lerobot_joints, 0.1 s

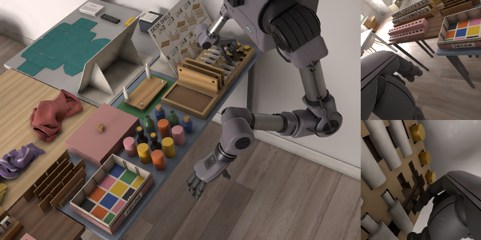R joints -39 31 70 39 -82 116, -127 -486 68, -28 58 -77, -83 -55 -11, 20, tips 14 22 124, 23 71 125, 5 43 74, -11 40 66, -27 37 59. L joints -22 12 136 8 -80 0, 333 301 322, -6 7 -100, -99 13 7, 96, tips 15 12 123, 26 -105 124, 5 -106 125, -16 -106 122, -40 -102 103. Torso joints 726. Base. Camera 564 931 1377, -17 -65 -75, -93 35 -9
{"right_j1.pos": -39.0, "right_j2.pos": 31.2, "right_j3.pos": 69.6, "right_j4.pos": 39.0, "right_j5.pos": -81.9, "right_j6.pos": 116.1, "right_grip.pos": 21, "right_thumb_x.pos": 14.4, "right_thumb_y.pos": 22.1, "right_thumb_z.pos": 124.0, "right_index_x.pos": 22.6, "right_index_y.pos": 70.8, "right_index_z.pos": 125.4, "right_middle_x.pos": 5.0, "right_middle_y.pos": 43.2, "right_middle_z.pos": 73.8, "right_ring_x.pos": -11.3, "right_ring_y.pos": 39.9, "right_ring_z.pos": 66.0, "right_little_x.pos": -27.0, "right_little_y.pos": 37.2, "right_little_z.pos": 59.3, "left_j1.pos": -21.9, "left_j2.pos": 12.1, "left_j3.pos": 136.1, "left_j4.pos": 8.1, "left_j5.pos": -80.3, "left_j6.pos": 0.3, "left_grip.pos": 100, "left_thumb_x.pos": 15.0, "left_thumb_y.pos": 12.0, "left_thumb_z.pos": 123.1, "left_index_x.pos": 25.9, "left_index_y.pos": -105.4, "left_index_z.pos": 124.4, "left_middle_x.pos": 5.0, "left_middle_y.pos": -106.2, "left_middle_z.pos": 125.3, "left_ring_x.pos": -16.1, "left_ring_y.pos": -106.3, "left_ring_z.pos": 121.7, "left_little_x.pos": -39.7, "left_little_y.pos": -102.0, "left_little_z.pos": 103.2, "t1.pos": 726.4, "forward.pos": 0.0, "left.pos": 0.0, "turn_left.pos": 0.0}

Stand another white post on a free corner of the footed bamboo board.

{"right_j1.pos": -38.6, "right_j2.pos": 30.9, "right_j3.pos": 69.1, "right_j4.pos": 38.4, "right_j5.pos": -81.6, "right_j6.pos": 116.0, "right_grip.pos": 21, "right_thumb_x.pos": 14.5, "right_thumb_y.pos": 22.1, "right_thumb_z.pos": 124.0, "right_index_x.pos": 22.1, "right_index_y.pos": 70.9, "right_index_z.pos": 125.3, "right_middle_x.pos": 5.0, "right_middle_y.pos": 43.2, "right_middle_z.pos": 73.6, "right_ring_x.pos": -11.5, "right_ring_y.pos": 39.9, "right_ring_z.pos": 65.8, "right_little_x.pos": -27.2, "right_little_y.pos": 37.3, "right_little_z.pos": 59.1, "left_j1.pos": -21.9, "left_j2.pos": 12.2, "left_j3.pos": 136.0, "left_j4.pos": 8.2, "left_j5.pos": -80.3, "left_j6.pos": 0.3, "left_grip.pos": 100, "left_thumb_x.pos": 15.0, "left_thumb_y.pos": 11.9, "left_thumb_z.pos": 123.1, "left_index_x.pos": 25.9, "left_index_y.pos": -105.4, "left_index_z.pos": 124.4, "left_middle_x.pos": 5.0, "left_middle_y.pos": -106.2, "left_middle_z.pos": 125.3, "left_ring_x.pos": -16.1, "left_ring_y.pos": -106.3, "left_ring_z.pos": 121.7, "left_little_x.pos": -39.7, "left_little_y.pos": -102.0, "left_little_z.pos": 103.2, "t1.pos": 726.5, "forward.pos": -0.1, "left.pos": -0.1, "turn_left.pos": 0.0}
